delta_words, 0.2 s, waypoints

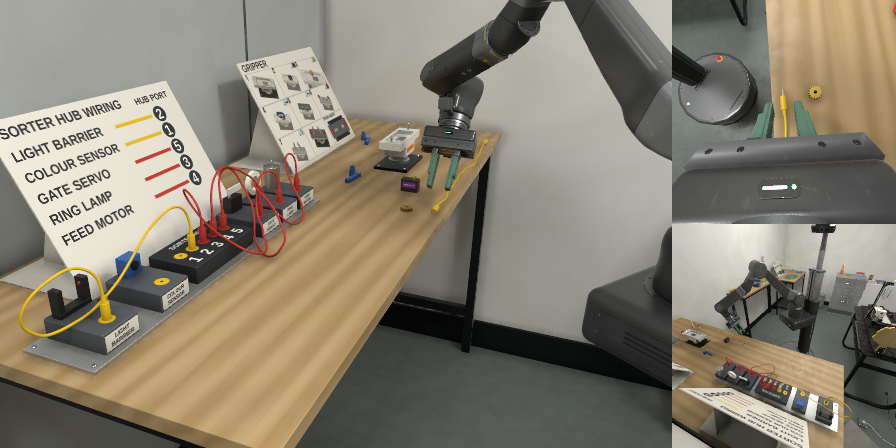R 222 407 1201, -26 78 -57, -92 -2 40, 28. Base. Camera 465, 0 39 92, 100 0 0

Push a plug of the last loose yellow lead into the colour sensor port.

R right 3 down 9 away 3 tipright 1 B500500500
